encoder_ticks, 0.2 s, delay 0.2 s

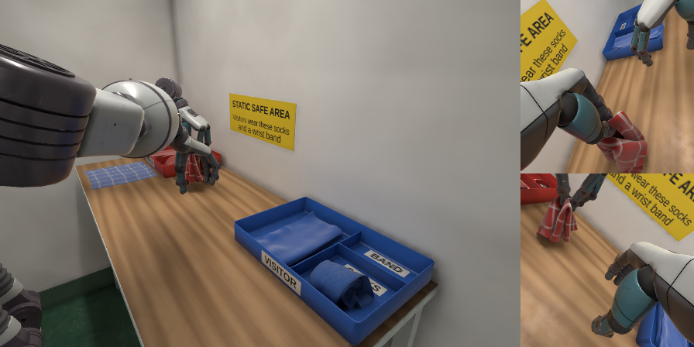R joints 62 59 -79 118 36 -58 55, 588 -193 129, -1 0 -100, 97 26 -1, 79, tips 22 8 153, 30 107 154, 5 107 155. L joints 39 14 -26 95 43 -84 -20, 687 12 163, -1 0 -100, -59 81 1, 0, tips 20 -46 154, 29 -62 155, 5 -59 153. Torso joints 570. Base. Camera 262 -967 477, 56 75 -36, 80 -59 1
2756,2716,1145,3393,2462,1390,2678,79,22,8,153,30,107,154,5,107,155,2494,2204,1750,3134,2532,1090,1816,0,20,-46,154,29,-62,155,5,-59,153,570,0,0,2048

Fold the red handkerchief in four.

2756,2716,1146,3394,2462,1391,2679,79,22,8,153,30,107,154,5,108,155,2511,2193,1742,3100,2538,1098,1796,0,25,-79,140,29,-39,145,7,-51,149,570,0,0,2048
